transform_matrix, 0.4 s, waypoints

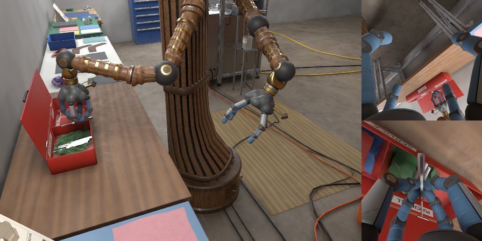R -299 -774 982, -3 -3 -100, 54 -84 1, 13, tips 0 -17 174, 16 2 175, 3 15 174, -16 -4 175. L 407 -547 990, -44 -40 -81, 69 -72 -2, 160, tips 0 89 179, 90 0 179, 0 -90 179, -90 0 179. Base. Camera 643 -1505 1599, -41 76 -51, 89 46 -3
right matrix: 0.841 0.540 -0.030 -0.299 0.539 -0.841 -0.035 -0.774 -0.044 0.013 -0.999 0.982; gripper: 0.013; thumb: 0.000 -0.017 0.174; index: 0.016 0.002 0.175; middle: 0.003 0.015 0.174; ring: -0.016 -0.004 0.175
left matrix: 0.571 0.695 -0.437 0.407 0.572 -0.719 -0.395 -0.547 -0.588 -0.024 -0.808 0.990; gripper: 0.160; thumb: 0.000 0.089 0.179; index: 0.090 0.000 0.179; middle: 0.000 -0.090 0.179; ring: -0.090 0.000 0.179
base: 0.000 0.000 0.000

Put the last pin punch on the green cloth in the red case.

right matrix: 0.859 0.512 -0.009 -0.341 0.512 -0.859 -0.023 -0.782 -0.019 0.015 -1.000 0.976; gripper: 0.000; thumb: 0.000 -0.014 0.172; index: 0.007 0.000 0.170; middle: 0.000 0.007 0.170; ring: -0.007 0.000 0.170
left matrix: 0.572 0.695 -0.436 0.406 0.572 -0.719 -0.395 -0.547 -0.588 -0.023 -0.808 0.990; gripper: 0.159; thumb: 0.000 0.090 0.179; index: 0.090 0.000 0.178; middle: 0.000 -0.089 0.178; ring: -0.090 0.000 0.178
